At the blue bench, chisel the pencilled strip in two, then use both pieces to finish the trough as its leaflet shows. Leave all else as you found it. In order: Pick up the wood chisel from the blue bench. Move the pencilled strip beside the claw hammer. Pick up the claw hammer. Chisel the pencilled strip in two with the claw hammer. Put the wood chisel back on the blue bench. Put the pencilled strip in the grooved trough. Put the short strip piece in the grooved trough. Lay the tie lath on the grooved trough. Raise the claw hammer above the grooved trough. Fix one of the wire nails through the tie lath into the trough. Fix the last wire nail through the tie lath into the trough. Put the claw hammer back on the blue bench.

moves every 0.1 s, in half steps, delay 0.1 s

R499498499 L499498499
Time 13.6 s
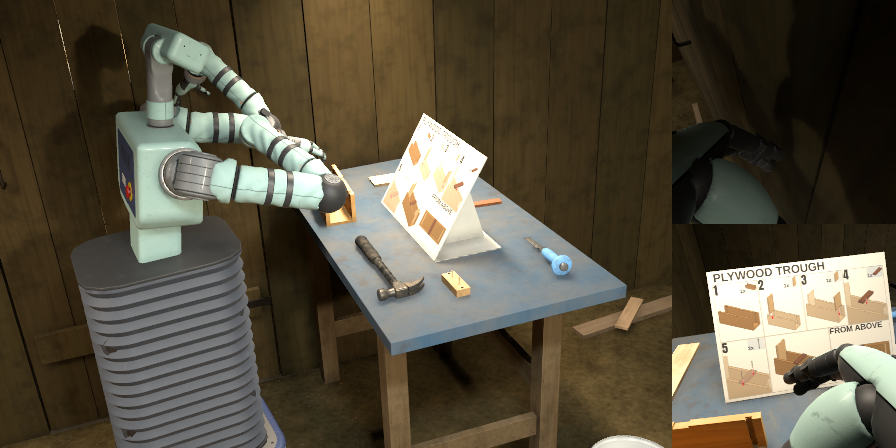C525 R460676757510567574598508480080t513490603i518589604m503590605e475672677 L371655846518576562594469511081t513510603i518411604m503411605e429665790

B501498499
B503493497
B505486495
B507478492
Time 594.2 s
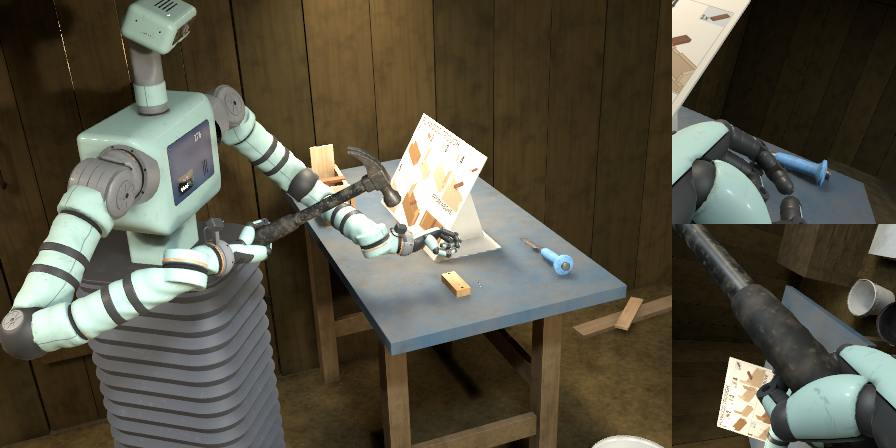C525 R448642577518469593577564506000t533555580i518529563m498528560e351662530 L551708666581535453446516418002t514472590i516451592m505464559e457683723

L486434580509502475500t500506500
L483430578509502472500
L480428575508504470500
L475426572508504470500
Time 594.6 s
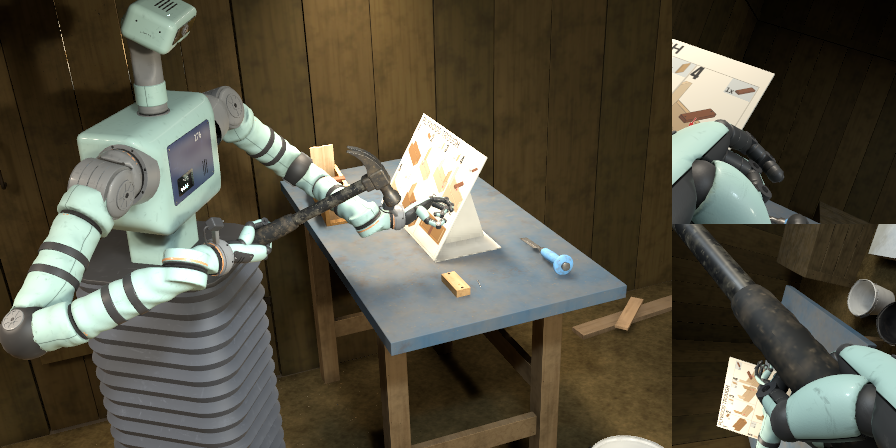C525 R448642578518469593577564506000t533555580i518529563m498528560e351662530 L548693684586523454449531420019t514482590i514439592m505463563e453677740

L472424569508504468500
L466424566506506466500
L462424562508506465500
L460424556506508463500t500499500
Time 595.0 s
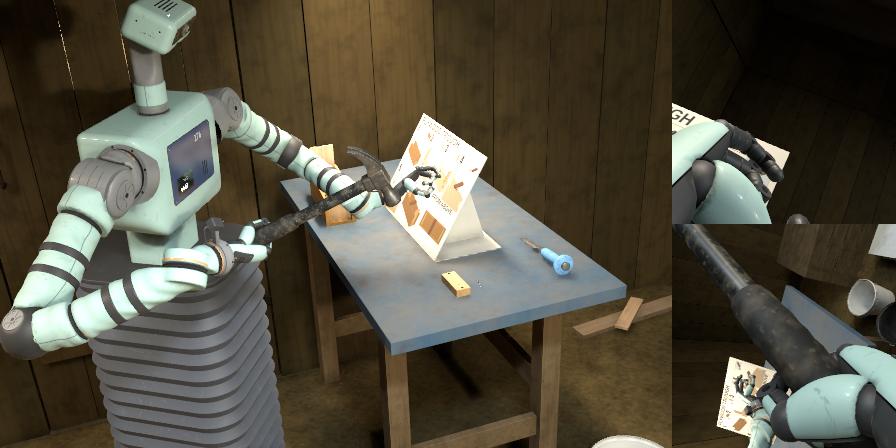C525 R448642578518469593577564506000t533555580i518529563m498528560e351662530 L542677698587507452454546424019t514483590i514439592m505463563e447670755

L457426550506510463500e477454545
L454430542506510463500e478456538
L453432535506510463500e475464532
L451438530506510463500e478468527
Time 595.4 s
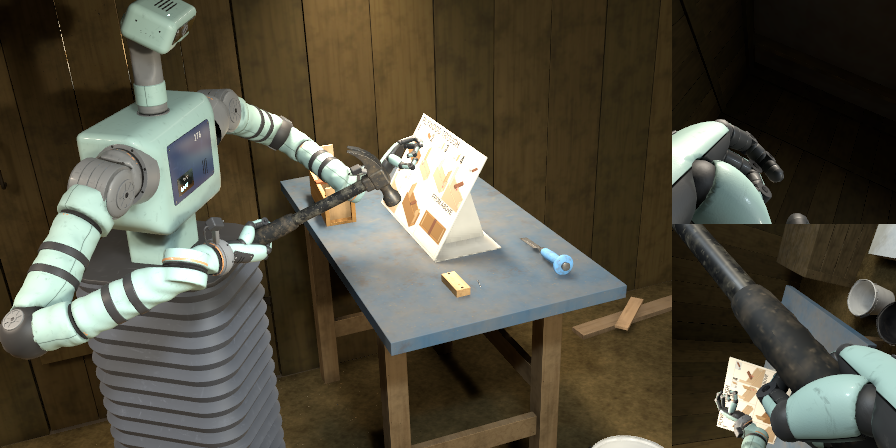C525 R448642578518469593577564506000t533555580i518529563m498528560e351662530 L533661709583487446463561429018t514482590i514439592m505463563e441660765

L450444526506512463500
L449448519506514463500
L447452515506514463500
L447458512508514465500
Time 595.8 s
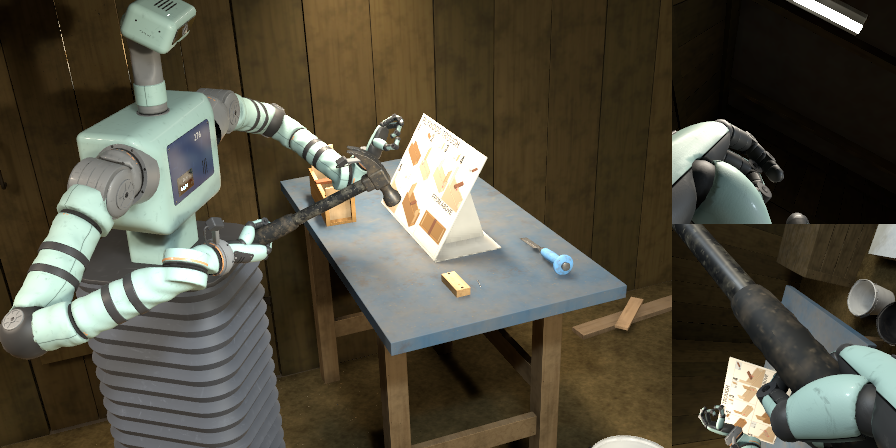C525 R448642578518469593577564506000t533555580i518529563m498528560e351662530 L522648714572470438475572436018t514482590i514439592m505463563e436653771

L449464508508514465500
L449468502508516465500
L450472501509516466500
L451480498512516466500
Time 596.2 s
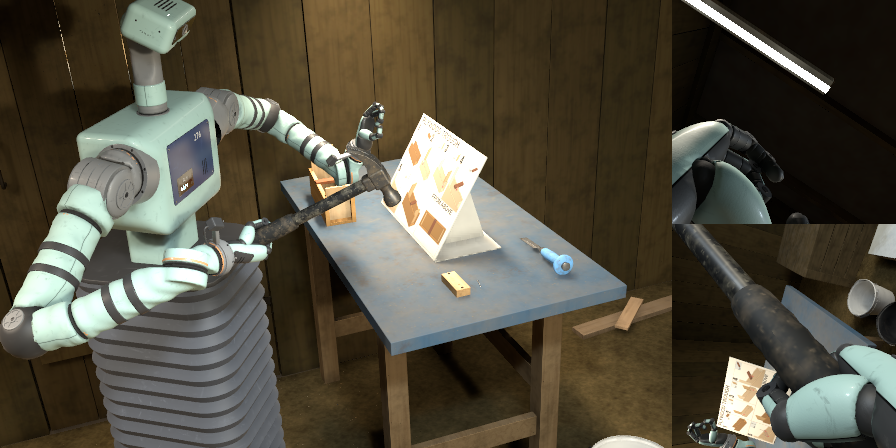C525 R448642578518469593577564506000t533555580i518529563m498528560e351662529 L511640715556457429488581442018t514482590i514439592m505463563e433650773

L449484496512518466500
L451488495510518468500
L455492494512518469500
L456498492513518468500
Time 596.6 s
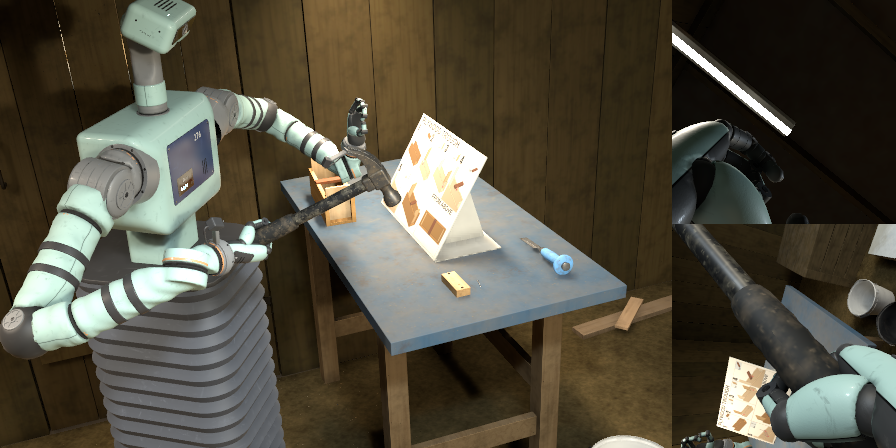C525 R448642578518469593577564506000t533555580i518529563m498528560e351662529 L500637714536453419501586450018t514482590i514439592m505463563e431650773

L456502492515518469500
L458506491516520471500
L461510491516520471500
L462514492517518472500
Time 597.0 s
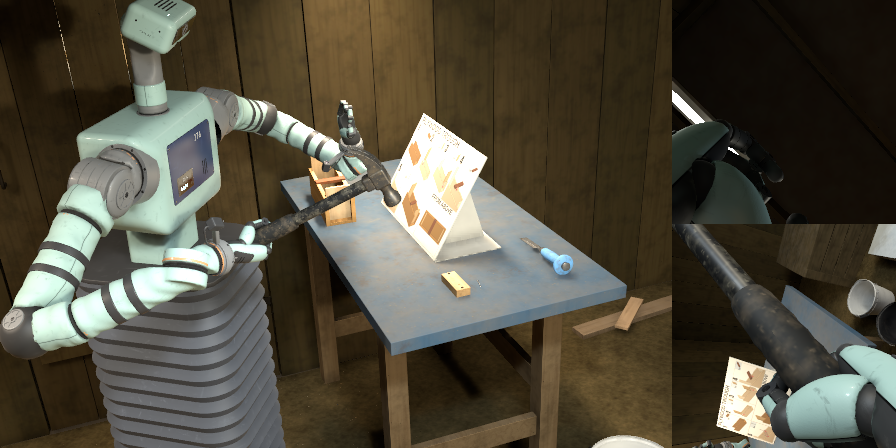C525 R448642578518469593577564506000t533555580i518529563m498528560e351662529 L490638712514456411515590458018t514482590i514439592m505463563e431652772

L466518494519518473500
L468520495520518472500
L470522495522516473500
L472526497523516475500
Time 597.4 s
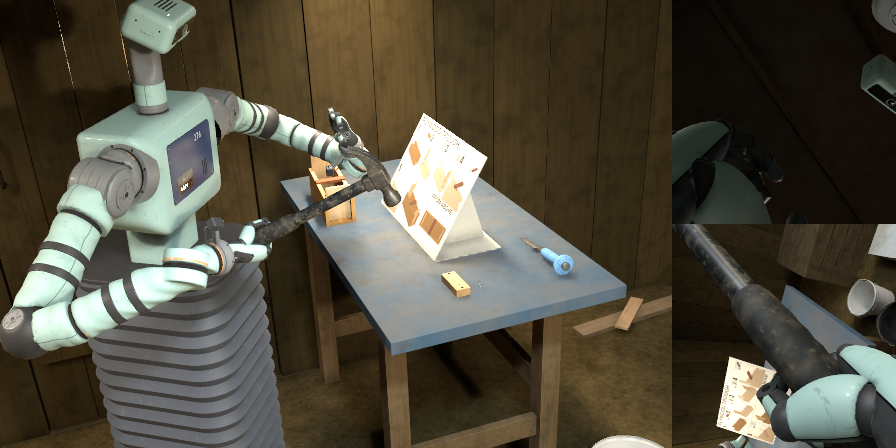C525 R448642578518469593577564506000t533555580i518529563m498528560e351662529 L482643710493468405529590468018t514482590i514439592m505463563e432655771

L473528498523516475500e510502496
L475528500523516475500e511500497
L477528502524516476500
L482530504526514478500
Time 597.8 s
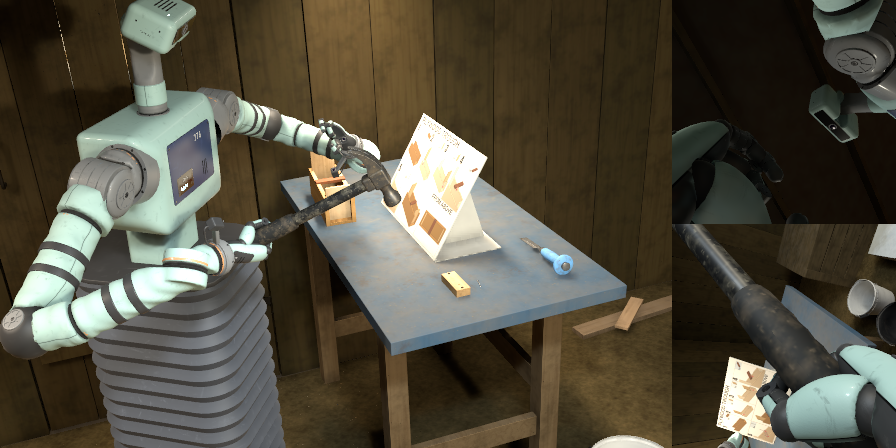C525 R448642578518469593577564506000t533555580i518529563m498528560e351662529 L477650709478487403542588479018t514482590i514439592m505463563e434656770

L483532505527514479500
L486534508527514479500
L487534510529512481500
L490532510530510479500
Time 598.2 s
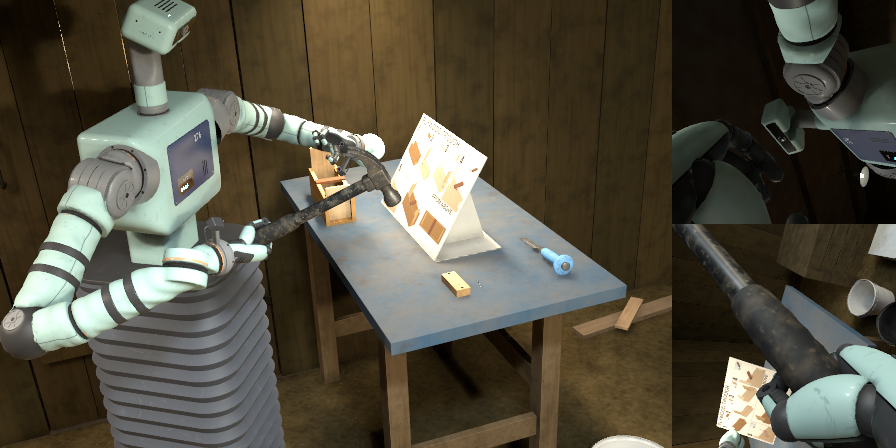C525 R448642578518469593577564506000t533555580i518529563m498528560e351662529 L473659710468511406555583491018t514482590i514439592m505463563e436655770

L491532511530510479500
L493534515531508481500
L494532517531508481500
L497530520531506483500
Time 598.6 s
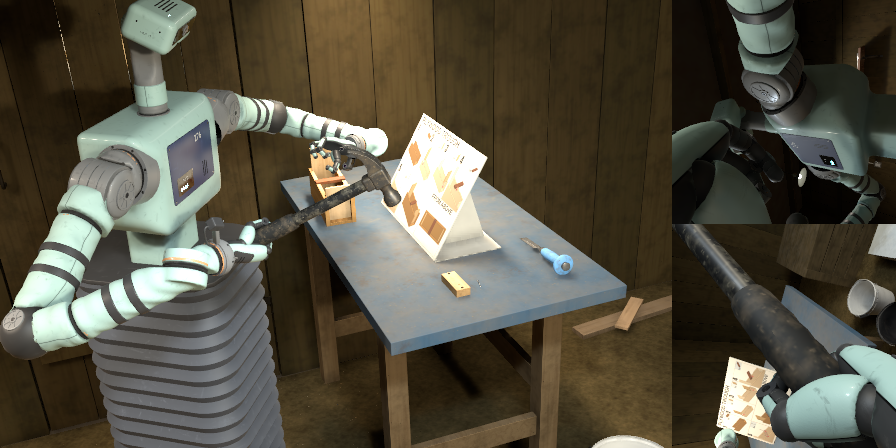C525 R449642578518469593577564506000t533555580i518529563m498528560e351662529 L472668713465536414566575505018t514482590i514439592m505463563e438650771

L501530521533506485500
L502528523534504484500
L504526524533502482500
L504526524533502485500
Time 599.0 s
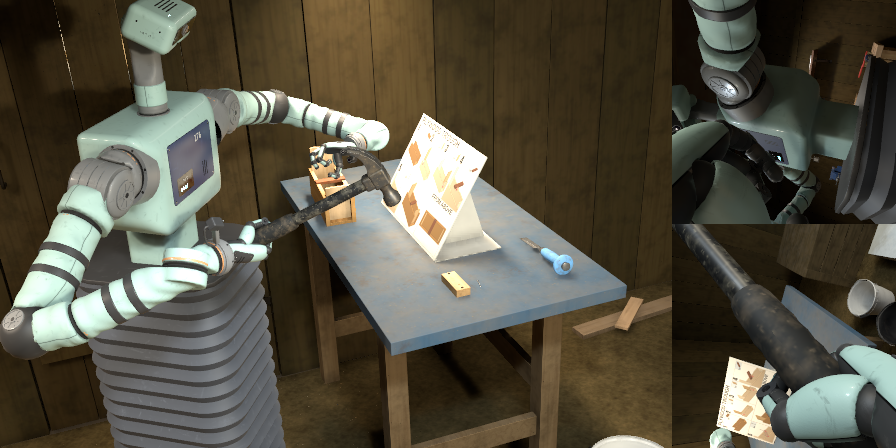C525 R449642578518469593577564506000t533555580i518529563m498528560e351662529 L472676718468560427576563519018t514482590i514439592m505463563e440644772

L507524524533502485500
L509522527534500484500
L509520527536498485500
L512518527534498486500
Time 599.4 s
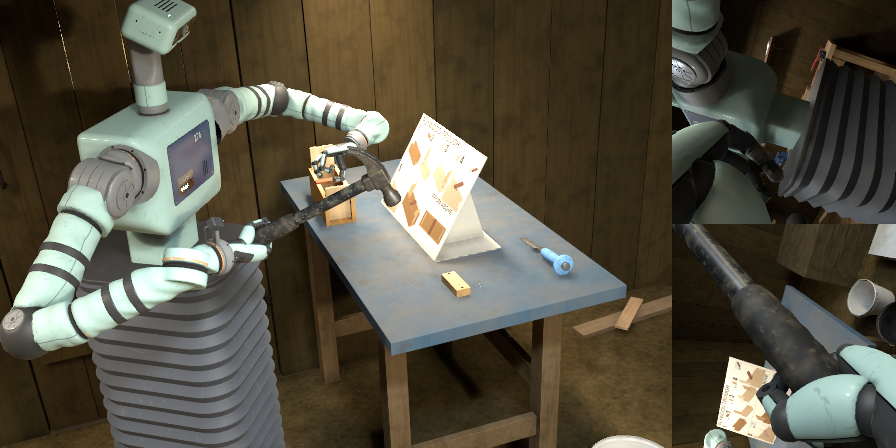C525 R448642578518469593577564506000t533555580i518529563m498528560e351662529 L475683724476580445582547532018t514482590i514439592m505463563e440638774

L514516528534496486500
L514514528534494486500e497490503
L515512527533494488500e499494501
L517510529533494488500
